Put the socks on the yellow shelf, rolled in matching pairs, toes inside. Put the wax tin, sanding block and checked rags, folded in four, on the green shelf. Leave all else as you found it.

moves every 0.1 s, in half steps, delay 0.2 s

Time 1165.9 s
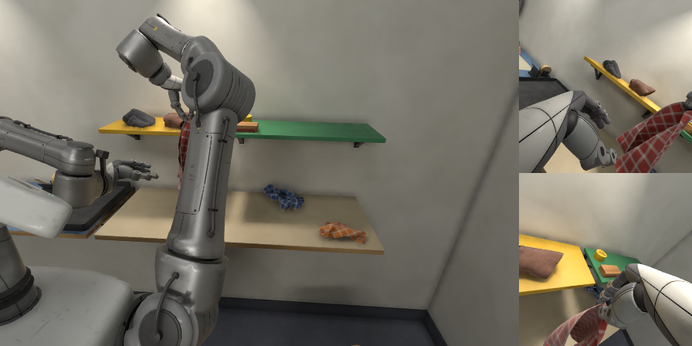C525 R446551456504600507576492565000t518545633i525558636m507560635r489553631e484517373 L417585434571534562566500424045t514480634i525419636m507419635r489418632e322547403

R511506494478482508500t501513495
R511506494478482506500t501513495
R511506494476482505500t501513495
R509506494476482505500t501513495
R509506494477482503500t501513495
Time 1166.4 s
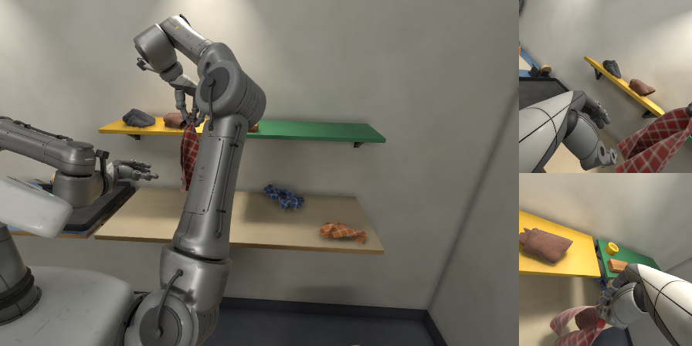C525 R448552455499599488565510576000t518545633i525558636m507560635r489553631e488521377 L418585434571534562566500424045t514480634i525419636m507419635r489418632e322547403

R509506494479482502500t501513495
R508506493481484502500t501513495
R508504493484486501500t501513495
R505504495485486501500t501513495
R503502495487490501500t501513495
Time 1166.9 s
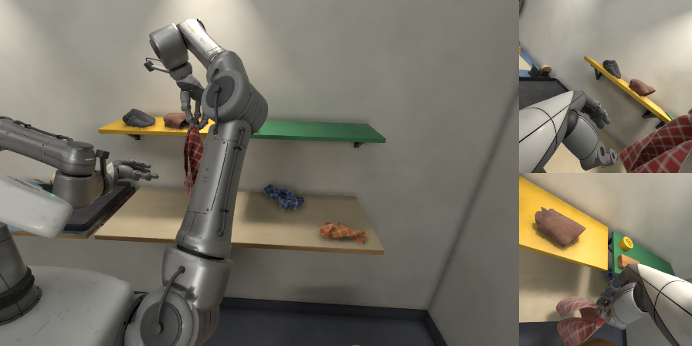C525 R451554453500595468552527581000t518545633i525558636m507560635r489553631e488525382 L418585434571534562566500424045t514480634i525419636m507419635r489418632e322547403

R503500496492494500500t501513495
R503500496496496499500t501513495
Rt501513495
Rt501513495
Rt501513495
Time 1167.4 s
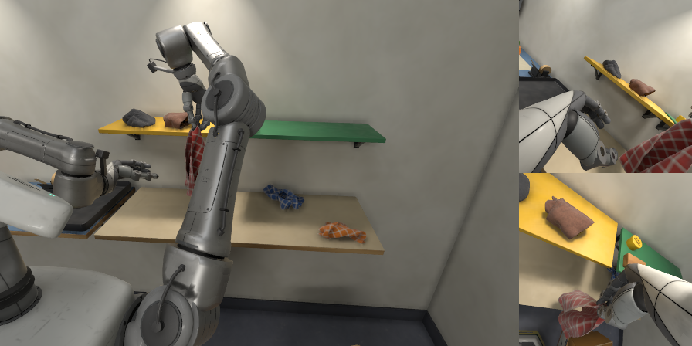C525 R452555452502592461546534582000t518545633i525558636m507560635r489553631e488527384 L418585434571534562566500424045t514480634i525419636m507419635r489418632e322547403

Rt501513495
Rt501513495
R498500498t501513495
Rt501513495
R498498498t501513495
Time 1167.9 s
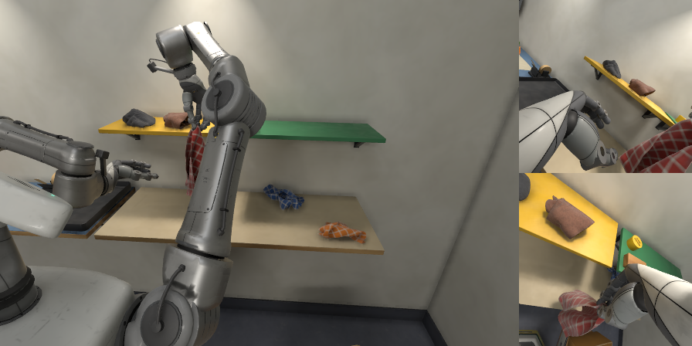C525 R452555452502592461546534582000t518545633i525558636m507560635r489553631e488527384 L418585434571534562566500424045t514480634i525419636m507419635r489418632e322547403

Rt501513495
Rt501513495
Rt501513495
Rt501513495
Rt501513495 Li500501500m500501500r500501500
Rt501513495 L508496500498496500500t501496500i500504500m500504500r500505500
Rt501513495 L518492504498490502500t500495500m500501500
